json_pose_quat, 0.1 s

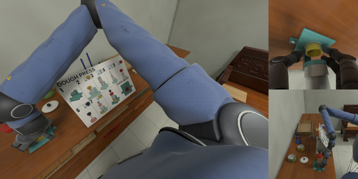R 531 320 837, 40 47 -78, -64 76 13, 56, tips 0 -40 177, 15 40 179, -15 37 178. Base. Camera 124 -43 1353, 58 -36 -73, -52 -85 0
{"arm": {"position": [0.531, 0.320, 0.837], "rotation": [0.281, -0.304, 0.894, 0.169], "gripper": 0.056, "thumb": [0.000, -0.040, 0.177], "index": [0.015, 0.040, 0.179], "middle": [-0.015, 0.037, 0.178]}, "base": [0.000, 0.000, 0.000]}

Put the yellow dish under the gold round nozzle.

{"arm": {"gripper": 0.062, "thumb": [0.000, -0.043, 0.177], "index": [0.015, 0.042, 0.179], "middle": [-0.015, 0.041, 0.178]}}
